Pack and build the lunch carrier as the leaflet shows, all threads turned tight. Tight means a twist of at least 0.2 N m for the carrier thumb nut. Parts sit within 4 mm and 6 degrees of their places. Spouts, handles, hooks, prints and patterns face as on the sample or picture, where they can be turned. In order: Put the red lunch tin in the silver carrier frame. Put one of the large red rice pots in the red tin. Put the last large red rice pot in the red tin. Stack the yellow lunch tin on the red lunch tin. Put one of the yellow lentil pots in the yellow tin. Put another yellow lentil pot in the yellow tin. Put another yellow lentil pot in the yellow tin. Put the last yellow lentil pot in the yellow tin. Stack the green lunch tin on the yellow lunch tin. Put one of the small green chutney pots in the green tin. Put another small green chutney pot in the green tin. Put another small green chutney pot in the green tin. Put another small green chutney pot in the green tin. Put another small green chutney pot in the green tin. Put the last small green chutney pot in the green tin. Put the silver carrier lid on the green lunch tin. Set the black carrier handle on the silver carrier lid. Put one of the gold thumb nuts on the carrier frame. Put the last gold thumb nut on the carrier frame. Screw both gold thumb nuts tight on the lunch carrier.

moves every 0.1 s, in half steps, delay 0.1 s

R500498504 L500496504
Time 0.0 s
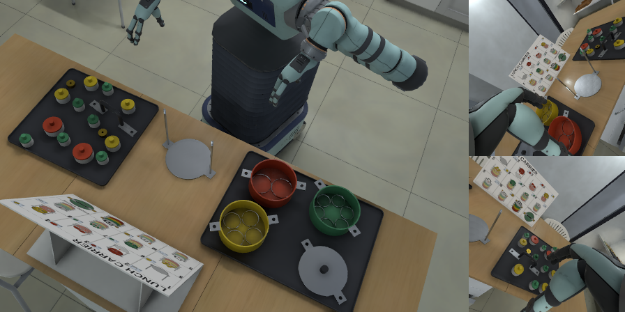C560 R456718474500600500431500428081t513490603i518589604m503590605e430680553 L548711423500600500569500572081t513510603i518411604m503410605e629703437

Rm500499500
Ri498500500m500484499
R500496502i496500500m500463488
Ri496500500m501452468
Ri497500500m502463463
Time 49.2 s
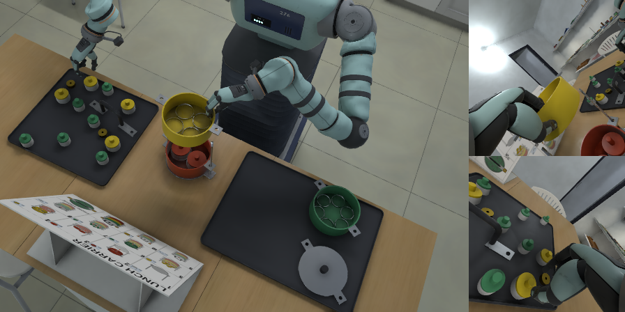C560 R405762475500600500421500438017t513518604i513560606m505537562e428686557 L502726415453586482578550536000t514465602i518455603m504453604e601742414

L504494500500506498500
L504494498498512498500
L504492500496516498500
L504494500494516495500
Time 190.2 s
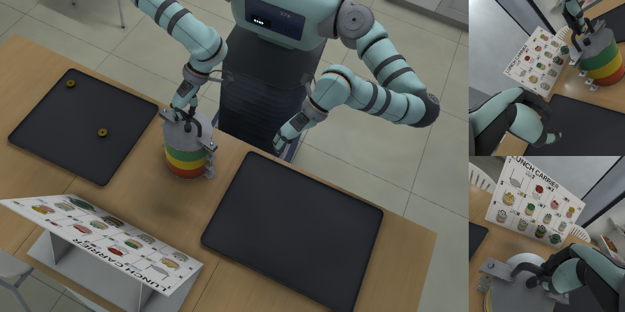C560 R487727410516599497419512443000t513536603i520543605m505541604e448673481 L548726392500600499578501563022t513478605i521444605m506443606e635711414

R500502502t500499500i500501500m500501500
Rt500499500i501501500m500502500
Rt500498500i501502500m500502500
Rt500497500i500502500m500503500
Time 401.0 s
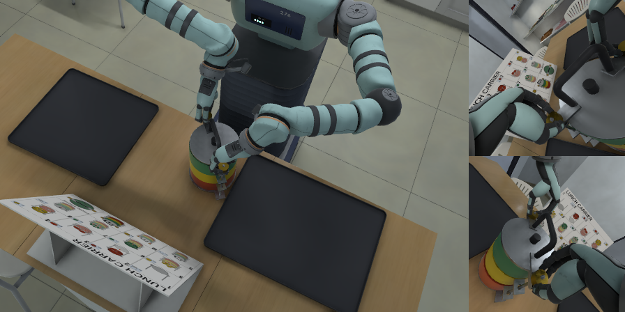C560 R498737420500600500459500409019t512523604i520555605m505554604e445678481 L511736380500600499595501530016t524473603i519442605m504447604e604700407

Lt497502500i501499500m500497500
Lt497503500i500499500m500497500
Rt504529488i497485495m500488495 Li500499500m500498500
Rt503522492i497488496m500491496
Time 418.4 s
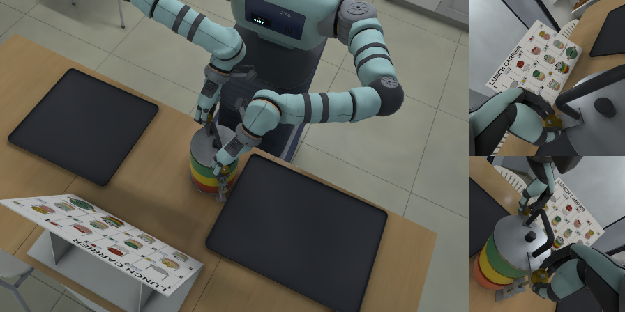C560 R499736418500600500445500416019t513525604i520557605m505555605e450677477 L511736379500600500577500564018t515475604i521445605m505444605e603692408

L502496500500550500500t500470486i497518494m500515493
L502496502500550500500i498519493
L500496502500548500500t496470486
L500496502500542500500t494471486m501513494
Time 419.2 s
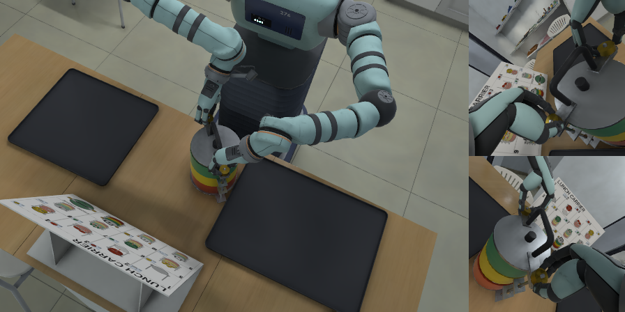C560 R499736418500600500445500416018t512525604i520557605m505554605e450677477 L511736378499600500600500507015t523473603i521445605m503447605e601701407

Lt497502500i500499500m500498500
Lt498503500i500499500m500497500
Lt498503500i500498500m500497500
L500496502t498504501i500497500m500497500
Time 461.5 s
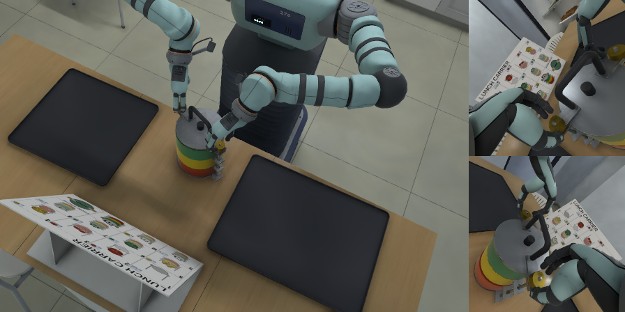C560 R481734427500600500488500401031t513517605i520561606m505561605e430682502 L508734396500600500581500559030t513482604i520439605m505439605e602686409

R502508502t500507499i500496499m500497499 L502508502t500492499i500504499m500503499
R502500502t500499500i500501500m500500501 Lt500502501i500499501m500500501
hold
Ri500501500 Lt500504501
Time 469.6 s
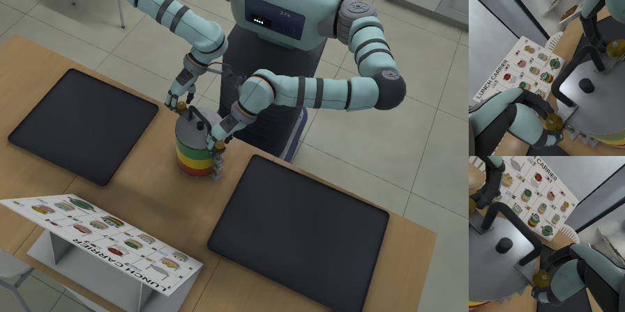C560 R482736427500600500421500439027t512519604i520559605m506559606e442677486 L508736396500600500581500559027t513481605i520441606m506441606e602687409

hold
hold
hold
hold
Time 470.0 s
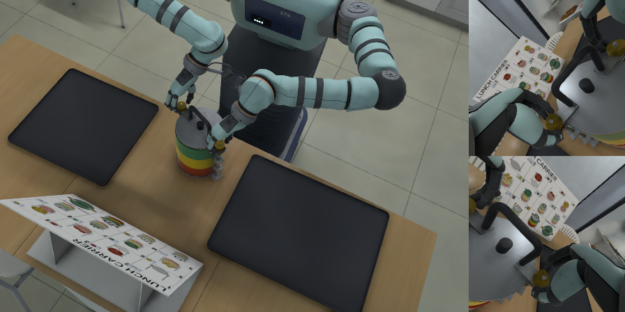C560 R482736427500600500421500439027t512519604i520559605m506559606e442677486 L508736396500600500581500559027t513481605i520441606m506441606e602687409

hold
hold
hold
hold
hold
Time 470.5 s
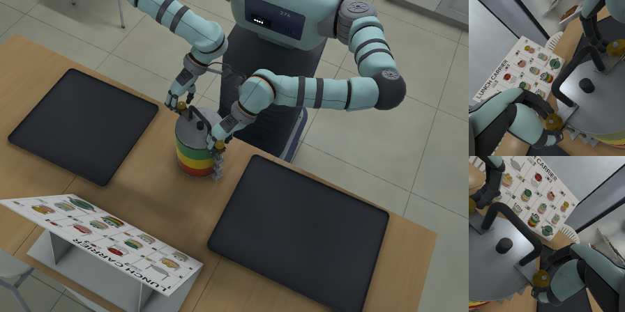C560 R482736427500600500421500439027t512519604i520559605m506559606e442677486 L508736396500600500581500559027t513481605i520441606m506441606e602687409

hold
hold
R500496502500482500500
R500496502500462500500
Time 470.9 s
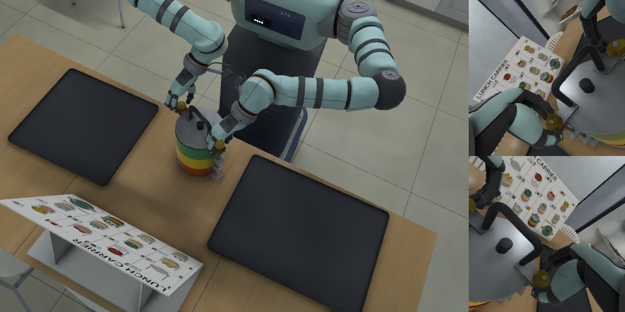C560 R482736427500600500421500439027t512519604i520559605m506559606e442677486 L508736396500600500581500559027t513481605i520441606m506441606e602687409

R498498504500442500500
R500498504500426500500
R500496502500420498500
R500496502500422498500t501502500i500498500m500497499 Lt500496500i500504500m500504500
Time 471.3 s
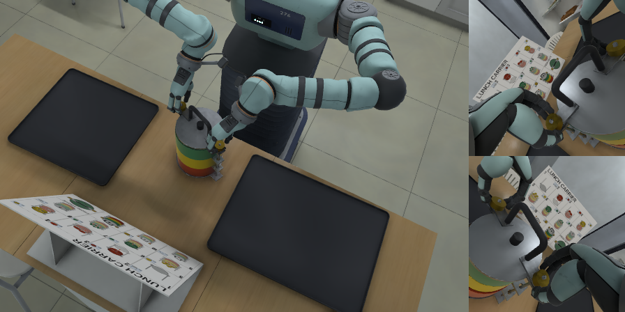C560 R481736427499600500453500412027t512519604i520559605m506559606e434680494 L508736396500600500581500559027t513481605i520441606m506441606e602687409

R500498502498436500500t501504500i500496500m500494499 Lt500494500i500506500m500506500
R500496502498454500500t501504500i500496500m500497500
R502496502500474498500t501504500i500496500m500501500 Lt500495499i500504499m500504499
R504496500500494498500t500505499i500498499m500498499 Lt501482494i499509497m499508496
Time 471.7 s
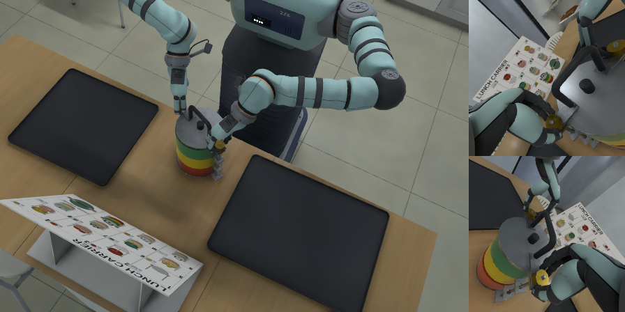C560 R481736427500600500499500400023t513521604i520557605m506557605e428684503 L508736396500600500581500559022t513479605i520444606m506445606e602687409

R504496500500518500500t501517495i499492498m499491497 Lt503472488i498514494m499513493
R504498500500538500500t503529488i498486495m499485494 Lt502475490i498513495m499511494
R506496501500548500500t503527490i498487496m499487495 Lt503474490i497514496m500513495
R506496501500550500500t504529488i498487495m500487494 Lt503471488i497516495m499515494
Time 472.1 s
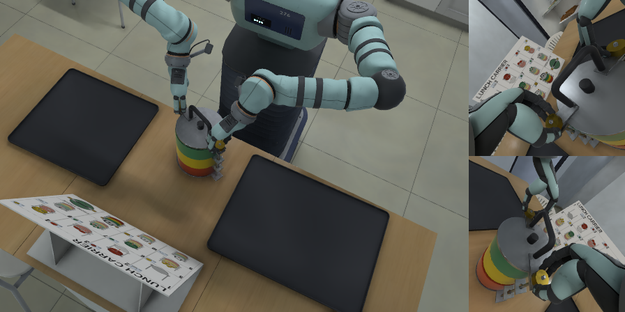C560 R481736427500600500489500401019t512523604i520555605m505555605e429684502 L508736396500600500581500559018t513477604i521445605m505446605e602687409

R504496500500552502500t506529487i498487495m499486493 Lt503470487i497517494m499515493
R504496500500552502500t509530487 Lt503472488i497516494m499514493
R502496500500548500500t511529487m499485493 L502496502t503475491i497514496m500512495
R500496500500542500500 Lt502478492i498512496m501510496
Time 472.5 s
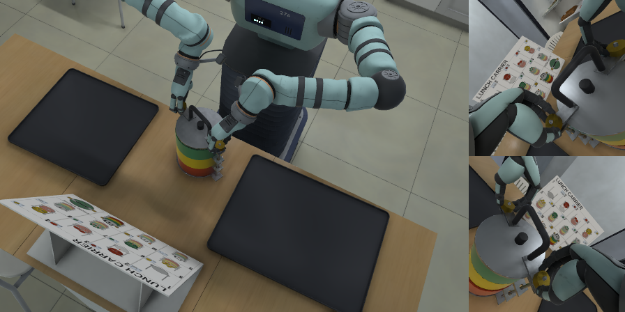C560 R482737427500600500452500412017t505525603i521553604m505556605e435680494 L508736396500600500581500559018t513476604i521446606m504446605e601687409

R500496500500534500500 Lt502480493m501509496
R502496500500526500500t512522492i498492497m499488495 Lt502482494i498511496m501509496
Rt505508499i499498500m499496499 Lt502484495i498509497m500508497
Rt502499500i500501500m499500500 Lt501485496m500507497
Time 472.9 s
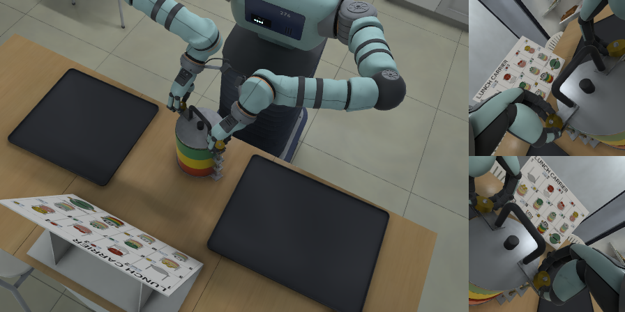C560 R482737427500600500432500427016t503525603i521552604m506556605e439678488 L508736396500600500581500559019t513477604i521445606m505446606e601687409

Rt502498500i500502500m500501500 Lt501484495m499508497
Rt502498500i500503500m500501500 Lt502481494i498511496m499509496
Rt502498500i500503500m500502500 Lt502479493i498512496m499510496
Lt502477492i498513496m500511495
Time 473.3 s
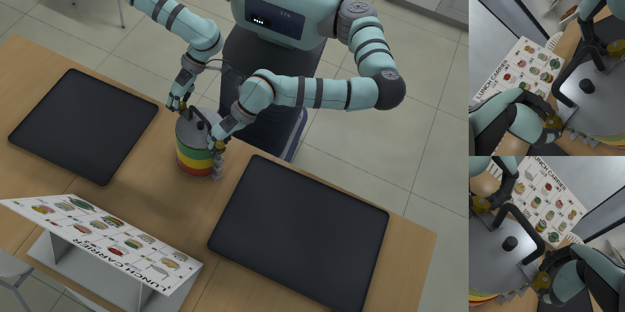C560 R482736427500600500431500428022t503522603i521555604m505558605e439678488 L508736396500600500581500559019t513477604i520445605m505446605e601687409

Lt503474490i498514495m500512495
Ri500499500m500499500 Li498515495
R500496504
Lt502480494i498511497m500509497
R500498504 Lt500493498i499503499m500503499
R498498504 Lt500501500i499499500m500499500
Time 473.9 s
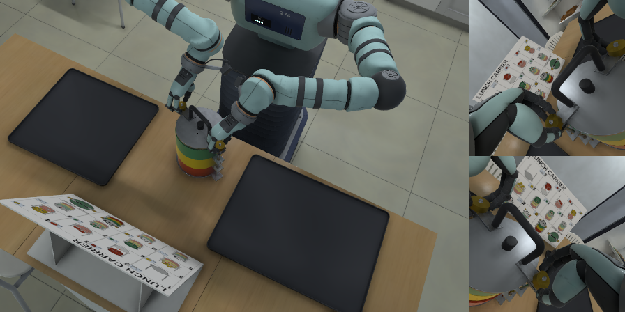C560 R482736427500600500430500428023t504521603i521556604m505559605e439678488 L508736396500600500581500559018t513477604i521446605m505446605e601687409

Lt500501500i500499500m500499500
Lt500502500i500498500m500498500
Lt500502500i500498500m500498500
Lt500502500i500497500m500497500
hold
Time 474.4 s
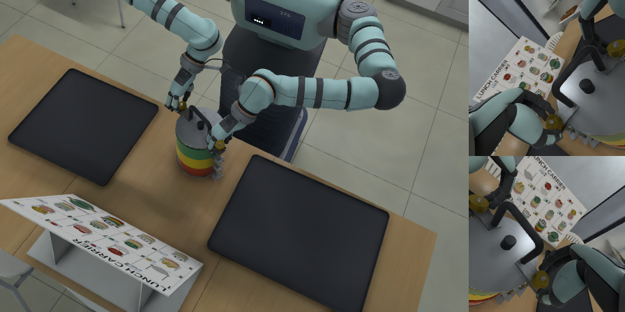C560 R481736427500600500430500428023t504521603i521555604m505558605e439678489 L508736396500600500581500559025t513480604i521442606m505442606e601687409

R502492504t503495501i500505501m500504500 L502492502t500503500i500496500m500496500
R502484504t505495501i499506501 L502484502t500504500i499496500m500496500
R502470502t506495501i499506501 L502470502t500503500
R502450502t505498501 L500450502
R500434504t504496501i499505500m500504500 L502436502t500503500i500497500m500497500
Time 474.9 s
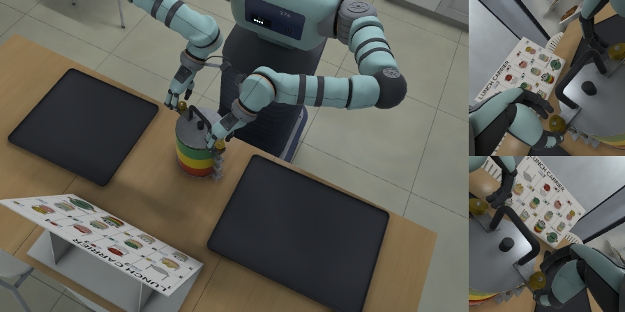C560 R481733427500600500430500428032t509517604i521561605m505562605e439676489 L508733396500600500581500559033t512483604i520438606m505438606e602685409

R497428508t502491500i500510500m500509500 L508428501t500508500i500492500m500492500
R492434521t501486500i500514500m500514500 L519434492t500514500i500487500m500486500
R483448544t501483500i500516500m500517500 L539448476t500517500i500483499m500483499
R476464558t501482499i500515500m500518500 L554462468t500518499i500482499m500482499
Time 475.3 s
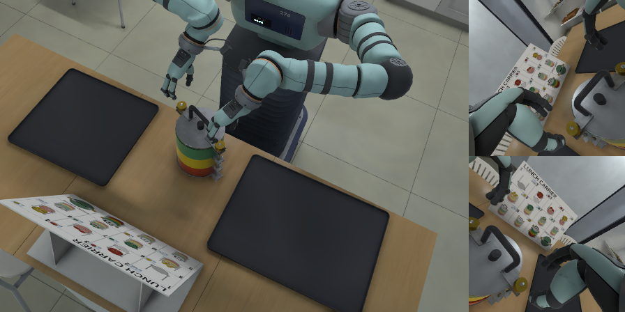C560 R480719429500600500430500428048t512509604i520570605m505570605e439669495 L510719395500600500581500559047t512490605i520430606m505431606e603679411

R473478560t501486499i500512500m500515500 L556478466t501515498i500486498m500485499
R478488552t500491499 L547488471i500492499
R484492537i500504499 L532492479
R492494521m500501500 L519496490t500502500
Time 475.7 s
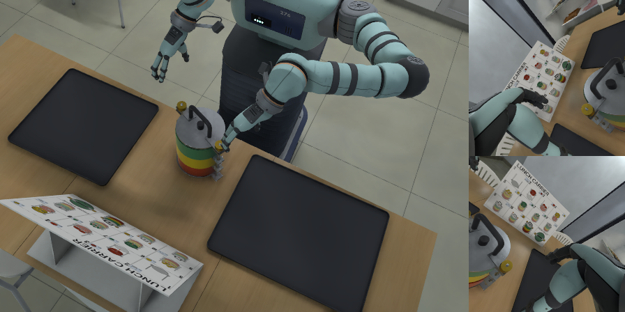C560 R475714441500600499431500428081t513491604i520587605m505589606e434668507 L521714388500600500581500559081t513509603i520412604m505412605e613679412

L508496497
hold
R500498502
hold
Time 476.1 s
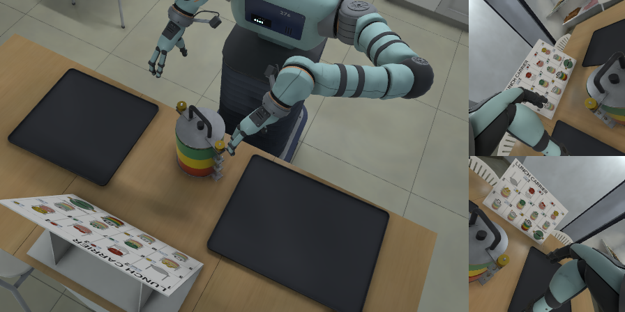C560 R474714444500600500431500428081t513489603i520589604m505590605e433668510 L523713386500600500581500559081t513511603i520411604m505410605e615679412

hold
hold
L502498502
hold
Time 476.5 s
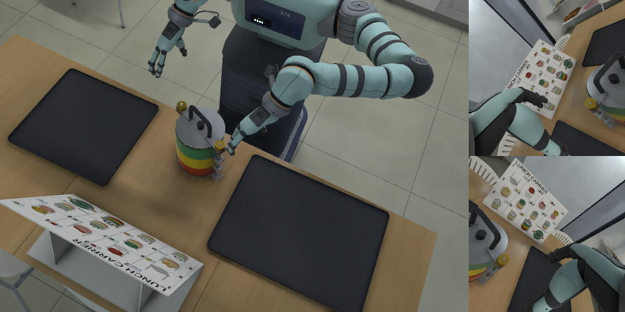C560 R474714444500600500430500428081t513489603i520589604m505590605e433668510 L523713386500600500581500559081t513511603i520411604m505410605e615679412

hold
hold
hold
hold
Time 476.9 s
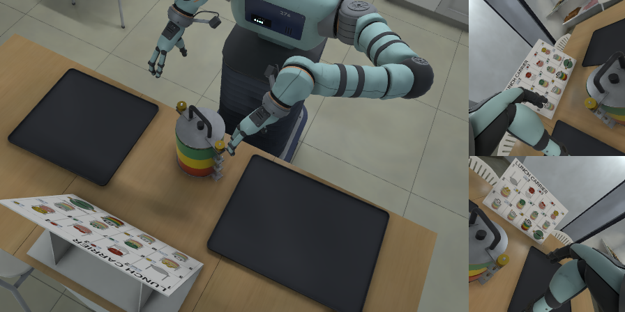C560 R474714444500600500430500428081t513489603i520589604m505590605e433668510 L523713386500600500581500559081t513511603i520411604m505410605e615679412

done
